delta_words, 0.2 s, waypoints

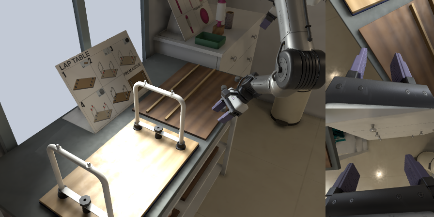R 569 544 1520, -38 91 20, 46 0 89, 94. L 229 678 875, -65 76 -4, -28 -19 94, 50. Base. Camera 760, 0 60 80, 100 -1 0

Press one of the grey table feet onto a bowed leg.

R right 0 L right 27 up 4 away 53 tipnear 6 cw 17 tipright 1 B500500500
